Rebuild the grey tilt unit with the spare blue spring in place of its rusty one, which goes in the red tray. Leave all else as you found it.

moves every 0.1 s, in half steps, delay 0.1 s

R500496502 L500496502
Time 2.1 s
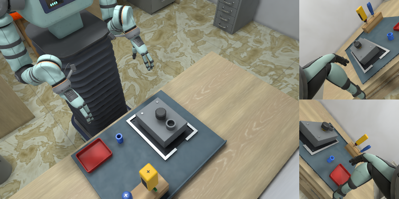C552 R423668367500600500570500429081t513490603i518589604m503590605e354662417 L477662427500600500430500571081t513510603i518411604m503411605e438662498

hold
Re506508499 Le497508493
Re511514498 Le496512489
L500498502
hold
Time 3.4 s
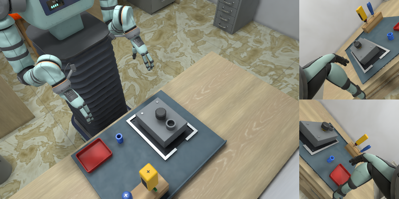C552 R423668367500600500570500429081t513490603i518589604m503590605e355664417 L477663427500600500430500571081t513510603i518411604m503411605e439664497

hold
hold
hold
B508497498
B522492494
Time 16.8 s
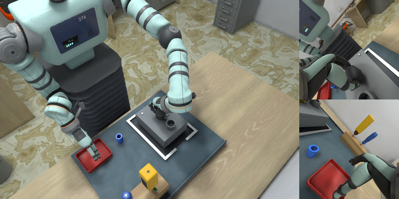C552 R428691341500600500567500425081t513490603i518589604m503590605e378689407 L496684376500600500579500439037t512487604i518437605m503438604e508633431

L499496504498392500500t503479496m500505500
L499498504500392500500t504480496i499512497
L499498504500390502500t504481497i499512498m501504499
L499498504498390502500t504482497i499511498
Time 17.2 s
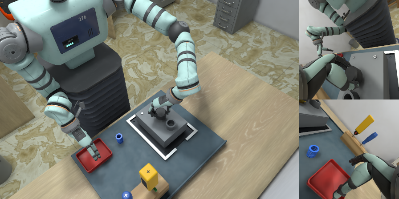C552 R428691342500600500567500425081t513490603i518589604m503590605e378689407 L496684376501600500599499516037t511487604i518438605m503438605e518640449

L499498504498390500500t504483497
L499498504500390500500t505484497i499511498e513506562
L499498504500392500500
L497498505500392500500i499513498m500506499
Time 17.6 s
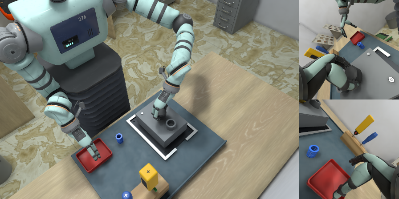C552 R428691342500600500567500425081t513490603i518589604m503590605e378689407 L496684376501600501554499584037t511487604i518436605m503437605e523642465

L497498505498390500500e490524500
L497498503498390500500
L495498503500390500500
L495498503500390500500
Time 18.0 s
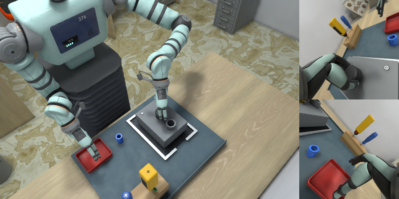C552 R428691342500600500567500425081t513490603i518589604m503590605e378689407 L496684376500600501474499597037t513486604i517435606m503436605e521646466

L495498503500392498500t501489499i500511498m501505499
L495498503500408498500t500496500i500504500m500502500
L496496501500436498500t499501500i500499500m500499500
L498498502500504498500t499501500m500498500
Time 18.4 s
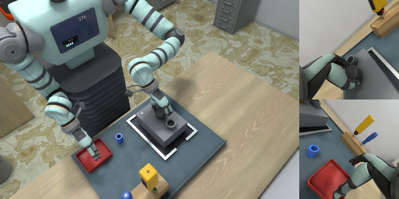C552 R428691341500600500567500425081t513490603i518589604m503590605e378689407 L496684376499600500414499550038t514486605i518435606m503436605e512653452

L497498503500574500500t500502500i499498500m500498500
L499498504500602500500t500503500i500498500m500498500
L500496502500608500500t500505500i500496500m500495500
L498496500500610500500m501495500
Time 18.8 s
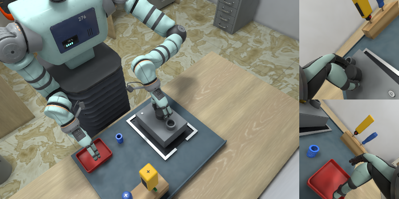C552 R428691342500600500567500425081t513490603i518589604m503590605e378689407 L496684376500600501437499578043t513488605i517431606m502433605e517650459

L496496499500610500500
L498496500500608502500m501499500
L502496500500608502500t499500500i500501500
L502496500500608502500m500501500
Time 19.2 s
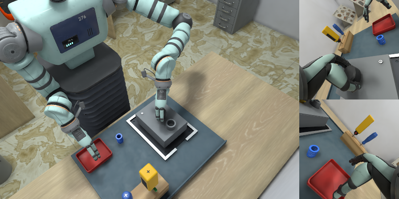C552 R428691342500600500567500425081t513490603i518589604m503590605e378689407 L496684376501600501517499599051t513492605i517429606m503428605e523642468

L500494500500608502500
L498496500500608502500
L496496499500608502500
L496496501500608500500
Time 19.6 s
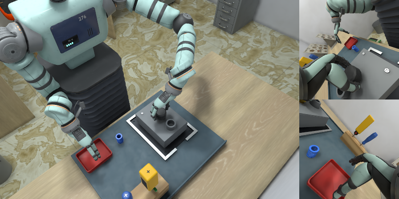C552 R428691342500600500567500425081t513490603i518589604m503590605e378689407 L496684376501600500584500554050t513492604i517429606m503429605e522640459

L498496502500610498500
L498496502500610498500
L498496502500606498500t500497500m500503500
L498496502500592498500t500495500i500506500m500505500
